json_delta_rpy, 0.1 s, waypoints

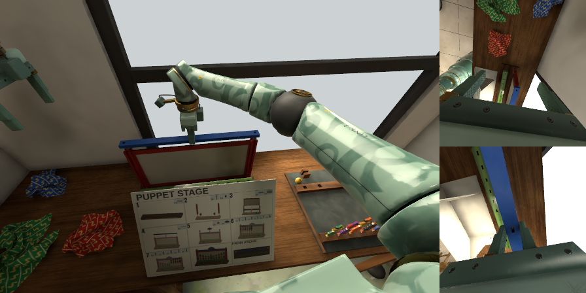R 569 -71 296, 2 1 -100, 98 -18 2, 28. L 585 298 466, 0 0 -100, 98 -18 0, 110. Base. Camera 105 -25 687, 69 -22 -69, -31 -95 0

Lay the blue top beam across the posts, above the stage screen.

{"right": {"position": {"x": -1.0, "y": -0.8, "z": -5.7}, "rotation": {"roll": -0.5, "pitch": 0.2, "yaw": 0.0}, "grip": 0.00}, "left": {"position": {"x": -0.8, "y": -0.3, "z": -0.1}, "rotation": {"roll": 0.6, "pitch": 0.3, "yaw": 0.0}}, "base": {"forward": -0.6, "left": 0.2, "turn_left": -0.1}}
